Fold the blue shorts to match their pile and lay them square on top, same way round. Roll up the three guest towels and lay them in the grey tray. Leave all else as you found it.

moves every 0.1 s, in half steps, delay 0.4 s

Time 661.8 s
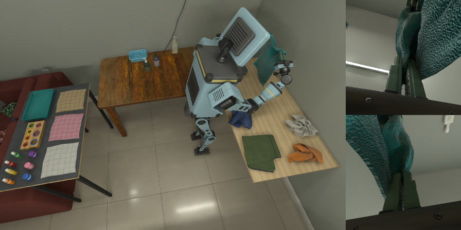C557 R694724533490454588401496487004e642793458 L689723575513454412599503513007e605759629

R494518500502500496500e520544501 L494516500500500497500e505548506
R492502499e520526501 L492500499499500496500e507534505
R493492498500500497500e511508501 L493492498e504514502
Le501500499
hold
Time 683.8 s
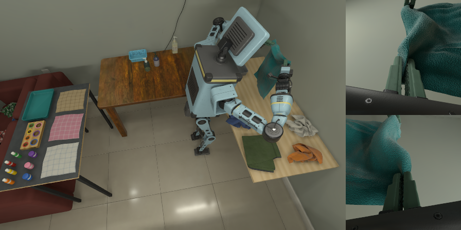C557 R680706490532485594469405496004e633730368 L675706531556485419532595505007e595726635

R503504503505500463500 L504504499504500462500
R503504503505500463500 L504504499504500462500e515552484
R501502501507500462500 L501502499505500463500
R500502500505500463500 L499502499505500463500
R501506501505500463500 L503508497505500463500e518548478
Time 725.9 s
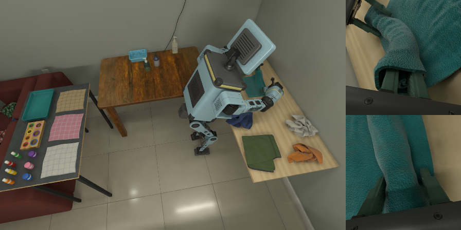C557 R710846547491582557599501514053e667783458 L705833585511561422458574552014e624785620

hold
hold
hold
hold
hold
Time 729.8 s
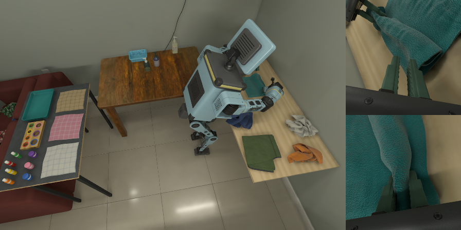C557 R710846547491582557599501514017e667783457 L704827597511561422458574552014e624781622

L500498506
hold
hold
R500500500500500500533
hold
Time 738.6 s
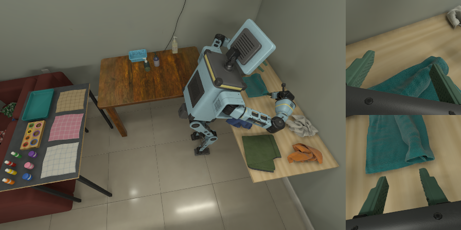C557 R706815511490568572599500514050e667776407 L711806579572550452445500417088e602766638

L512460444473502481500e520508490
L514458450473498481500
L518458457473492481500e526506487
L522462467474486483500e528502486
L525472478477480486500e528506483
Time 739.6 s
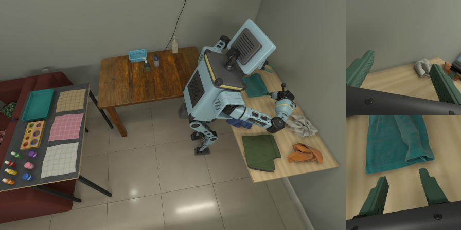C557 R706815511490568572599500514050e667776407 L718788555583504444445484418088e613768632

L507550523507464517500e525504480
L499560523513466523500e524504482
L492560521516470524500
L485560519517474525500
L482558516517480525500
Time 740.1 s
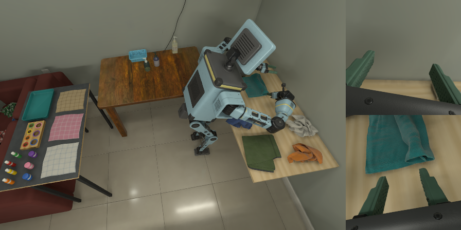C557 R706815511490568572599500514050e667776407 L725795559597507477479477405088e622770626

L481548514516484524500
L480540510513486521500
L483530507512490516500
L488520505508494512500
L494510502
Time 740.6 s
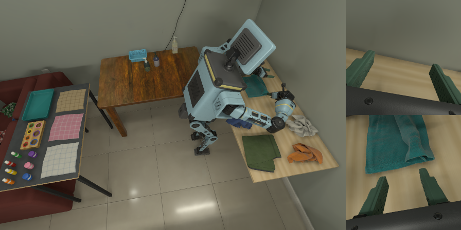C557 R706815511490568572599500514050e667776407 L722810563596529502505490401088e627771623

L499504501501500501500
hold
hold
L500510500499500501503
L500520500499500501507
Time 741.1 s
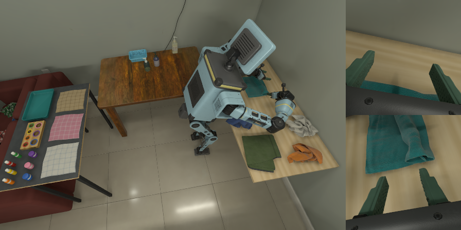C557 R706815511490568572599500514050e667776407 L718817565591540513514500401088e629770621

L499526499500500503500
L499528501500500503505
L499530501500500503500
L497534500500500503505
L499536499500500503500
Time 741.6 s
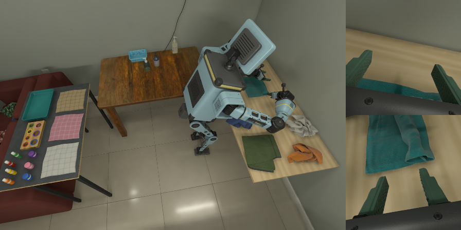C557 R706815511490568572599500514050e667776407 L718819565590541512514500401095e629771620

L499536499500498503505
L497536500500498503500
L497536500500500503500
L496536498
L497532500499500501500
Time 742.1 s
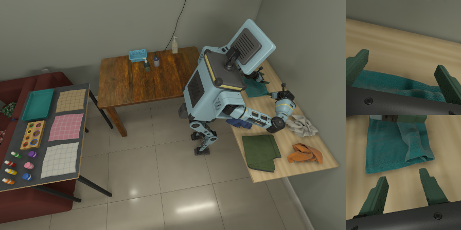C557 R706815511490568572599500514050e667776407 L717828566589544513514500401105e629775619

L497520500
hold
hold
L497510500501500501500
L497522500
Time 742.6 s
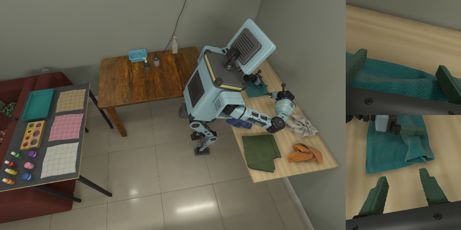C557 R706815511490568572599500514050e667776407 L716838565588546513515500401110e630780617

L494526500500502503500
L494522500
L497512500
hold
hold
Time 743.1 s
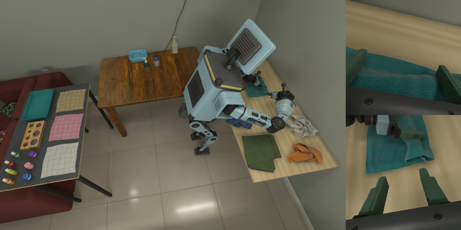C557 R706815511490568572599500514050e667776407 L716841565588546513515500401110e630782616

hold
hold
L493504501
L487504501
L484504500
L483502499
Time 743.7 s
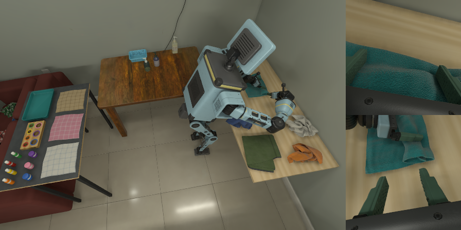C557 R706815511490568572599500514050e667776407 L715843565588547512514499401110e629783616

L483500499
L482500497501498501500
L482500497
L480498496
L479496497
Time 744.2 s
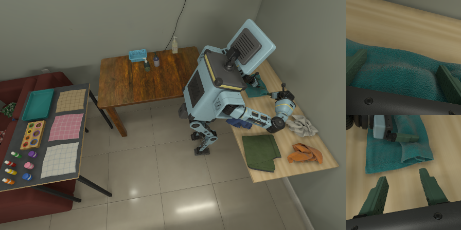C557 R706815511490568572599500514050e667776407 L712844565587547512514500401110e628783617

L480496499
L489498499
L496500498
hold
hold
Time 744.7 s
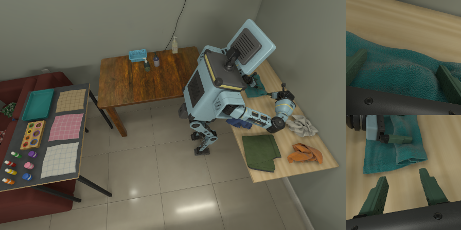C557 R706815511490568572599500514050e667776407 L706843564587548513515500401110e626784618

hold
L490496498501502499500
L480494496
L478496496e497494505
L479498497
L479498497
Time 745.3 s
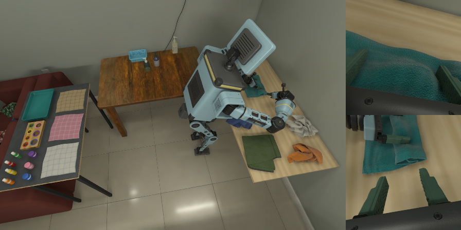C557 R706815511490568572599500514050e667776407 L705843564587547513515500401110e626784619

L476500497
L477500499
L478502496
L479502497
L479500497
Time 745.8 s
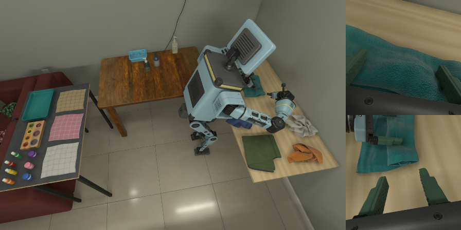C557 R706815511490568572599500514050e667776407 L699842563587547513514501401110e624783620

hold
L497500500
hold
hold
L492500499
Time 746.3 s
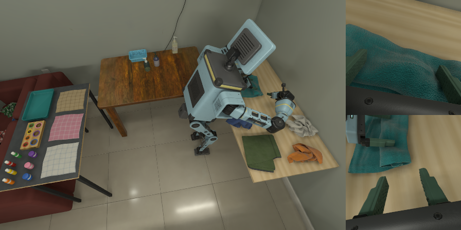C557 R706815511490568572599500514050e667776407 L693842562587547513514501401110e622785622

L485500498499500501500
L482502497
L483500496
L485500498
L487500498
hold
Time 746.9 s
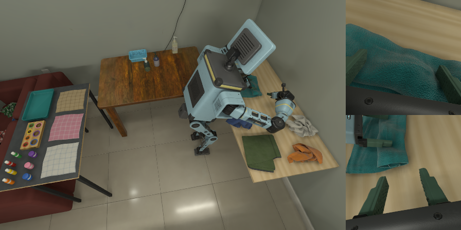C557 R706815511490568572599500514050e667776407 L691842562587547512514500401110e621785622

L497502500
hold
L500500500
hold
hold
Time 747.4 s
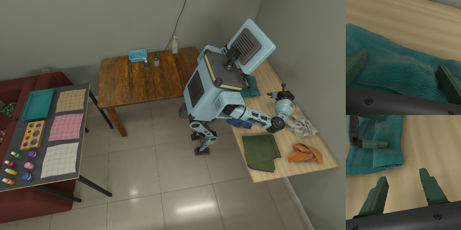C557 R706815511490568572599500514050e667776407 L688842561587547512514500401110e620785623

R499498493 L503488500
R497494487499500501503 L503474500
R495492483 L503468500499500501500
R494492481 L504468502500500503500
R494492478 L504466502500500503500e505476506
R493492477497500500503 L503466500500500503500e505476506
R493490474 L501466499500502506500e502476509
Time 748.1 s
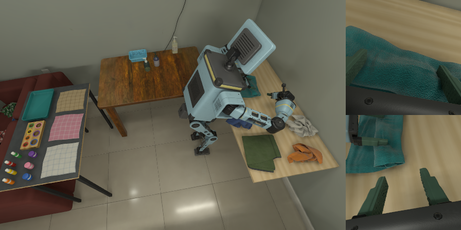C557 R706815509490568572599500514053e667775406 L688839561587547512514500401110e620784623

R493488471496500498500 L500468497498504507495e498474510
R491488465493500498500 L499470496501508510500
R491486463492498499504 L496468493501510513496
R490488458492498499500 L495470488499512514500
R490486461492500499500 L497472487499510511500
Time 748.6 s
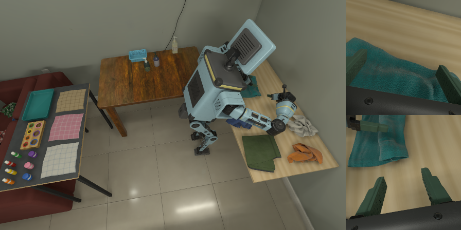C557 R704812503490570571599500514056e665774400 L689830561586551511513500401110e621778625

R493492474 L498482491499506508500
hold
R500500500
hold
R500498497 L500498500500500500496
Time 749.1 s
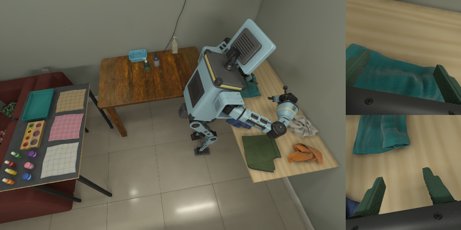C557 R701808492491575565599500514060e662769392 L688821559580560503503501400101e620769628

R494492478496500498500 L498488491501504504500
R490484458493500498504 L497476484502510511492
R488482450492500499500e481476466 L494472478500512516500
R486486448492500499500e481476466 L493474477500512516495
R486488451490500498500 L493478477500514516500
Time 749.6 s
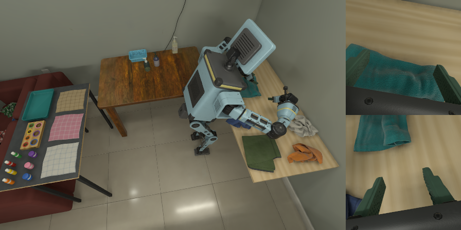C557 R701808491490575565599500514060e662769392 L688821559579561503503501400101e620769628

R485490452490500498503 L492478475500514516500
R486490454492500499500 L492478475501516513500
R486492454494500500500 L490482471502518511497
R486492454494500500500 L491484468502520509500
R484494455494500500503 L488484465504522507500e513474488
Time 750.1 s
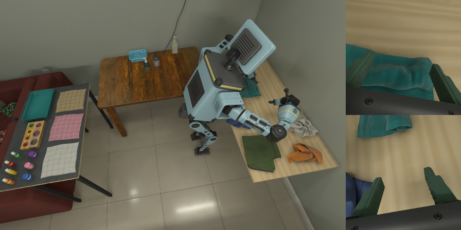C557 R697804477492581558599500514067e655763381 L686813552569572494490501400088e623761627

R484494458 L487484461504522507500
R484494458497500500500 L486484459504520507497
R486496459496500501500 L486486457502520509500
R487494461494500500503 L484486455502520509500
R485496462 L484488455504518507500
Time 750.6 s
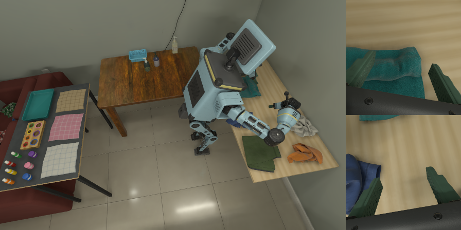C557 R693801464493584554599499514070e648760374 L683808544560578484472502404085e626754625

R487496464497500500500 L483490454504518507500
R487498464496500501500 L483492454504518507500
R487498467 L483492454502518506497
R486498469496500498500 L483494456502516506500
R488498471496500498503 L483494456502516506500
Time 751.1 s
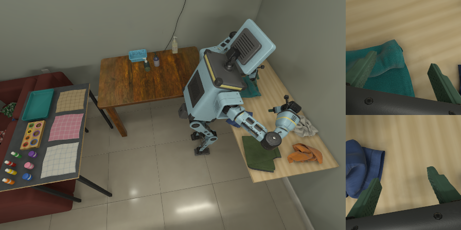C557 R690800454493586551599500514073e642759369 L679805533552582477456502410082e632751620

R489498472497500500500 L484496458502514506500
R490500477 L485496462502512506500
R494500487 L491498478
L499500493500502500500
R500500500 L500500500
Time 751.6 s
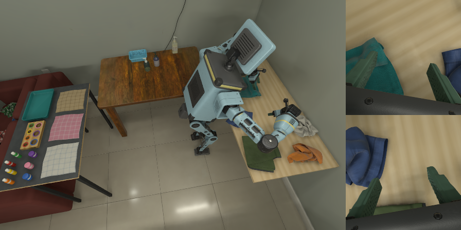C557 R686800445494587548599500514076e635759364 L675803520542586471442502419079e639748612

hold
L500500500
hold
hold
hold
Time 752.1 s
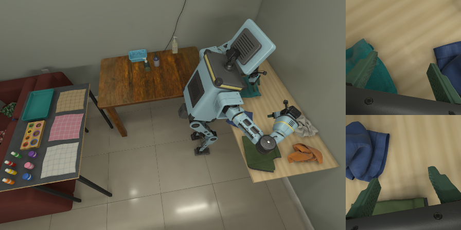C557 R685799442494588548599500514076e633758362 L673802515538587470437501422079e642747608

R495500491497498500500 L494498484500506503497
R491500484494498500500 L488498471501512504500
R494500487 L491498478
hold
L501500501499500501500
L500500503
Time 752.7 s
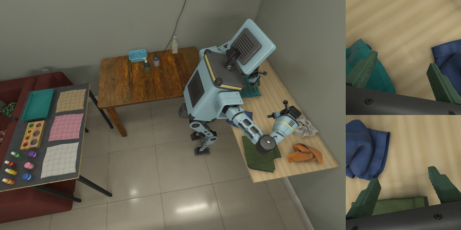C557 R684799441493588547599500515076e632758362 L672802513536588469435500424079e642747607

R500500500
hold
hold
hold
hold
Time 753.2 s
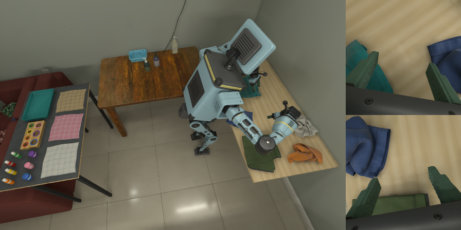C557 R684799440493589546599500515076e631758361 L671802511535588468433499426076e643747605

B499498500
B498495500
B497492500
B495489500
B494486500
B493484500
B491481500
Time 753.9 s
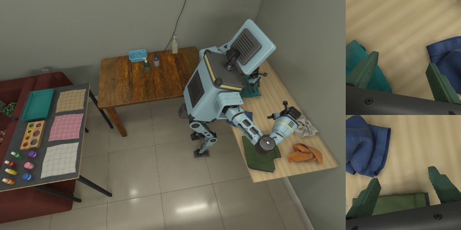C557 R683799438493589546599500515076e631758360 L671802510535588468433499426076e643747604

B490478500
B489475500
B488473500
B487470500
B486469500
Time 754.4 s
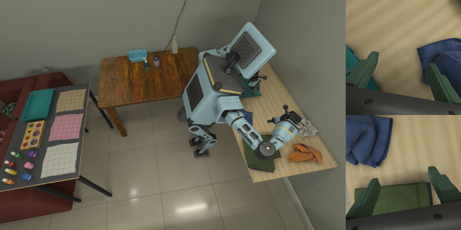C557 R681799429493589546599500515076e628758352 L668802501535588468433499426076e641747596

B485467500
B485465500
B484464500
B484463499
B483462499
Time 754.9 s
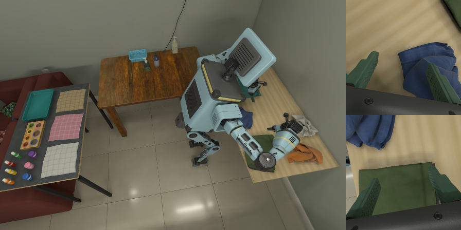C557 R676800412493589546599500515076e624758336 L663802483535588468433499426076e636747579

B483461500
B483461500
B483462500
B483462500
B484462500
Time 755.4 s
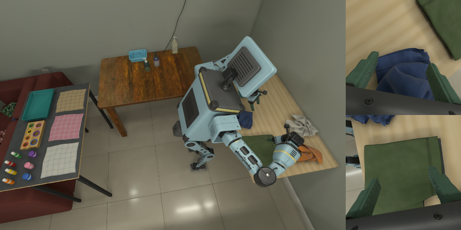C557 R670799390493589546599500514076e617758314 L657802462535588468433499426076e630747558

B484463500
L501500499 B484464500
B485465500
B485467500
B486469500
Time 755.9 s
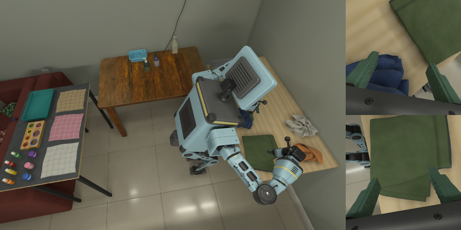C557 R663799366493589546599500514076e610758288 L650802437535588468433499426076e622747531

B487470500
B488472500
B489475500
B490478500
B491480500
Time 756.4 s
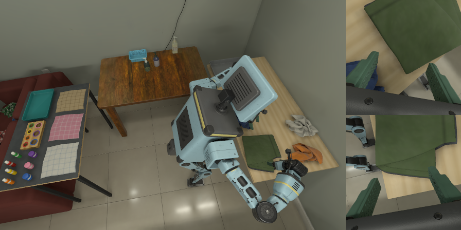C557 R657799348493589546599500514076e605758272 L645802420535588468433500426076e618747516

B492483500
B494486500
B495489500
B497492500
B498495500
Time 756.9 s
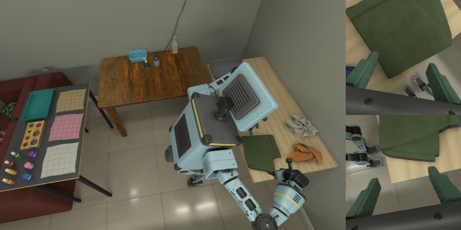C557 R654799335493589546599500514076e601758258 L641802406535588468433500426076e614747501

hold
hold
hold
hold
L504498496499500499500
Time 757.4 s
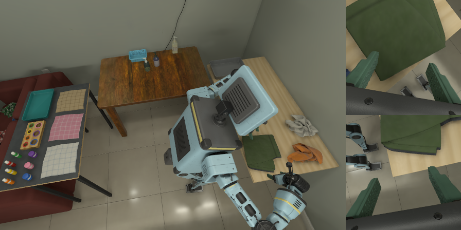C557 R652800330493589546599500514076e600758252 L640802401535588468433500426076e612747496

L510494491493498495500
L518488484489498494500
L525484480486498491500e500498500
L533478474481498487500e500496497
L539470468475498484500e499500501
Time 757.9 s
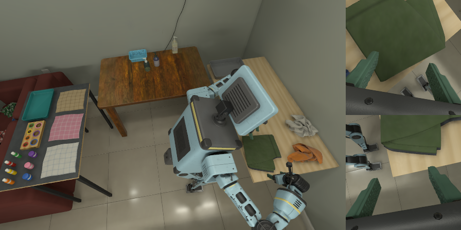C557 R652799330493589546599500514076e600758252 L641801400536587466433499426076e612747496

L542464466473498481500e498504504
L545456463470500481500e500504500
L544450459467502481500e501508499
L542442457466504477500e501506499
L538436458465508475500e500504500
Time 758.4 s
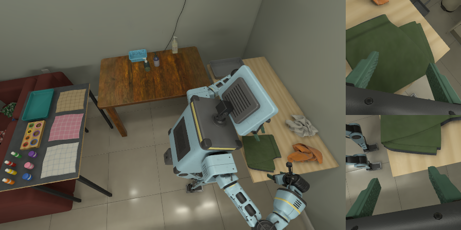C557 R652799330493589546599500514076e600758252 L650794393547574452434493425076e612747496

L531432459463512476500e500506500
L522430462465516475500e500508503
L514430464468520475500e501512499
L502436466470524478500e501510499
L491442468475528477500e501510499
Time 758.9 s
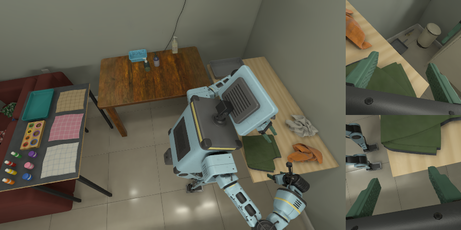C557 R652799330493589546599500514076e600758252 L661780383556547432429485431076e613748495

L481452472480532478500e503512495
L473462476486534481500e503512497
L470478481493536483500
L466496485500536484500e503512495
L462512491507536486500e503512495
